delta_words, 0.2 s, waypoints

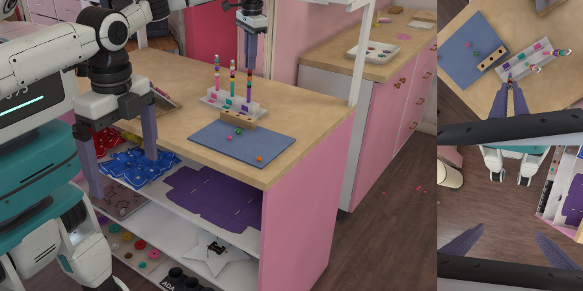R -174 430 613, 0 100 0, 55 0 84, 128. L 97 484 1293, 0 100 0, -38 0 92, 13. Base. Camera 665, -1 52 85, 100 1 0

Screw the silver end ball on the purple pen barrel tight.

R right 0 L right 0 tipaway 0 open 15
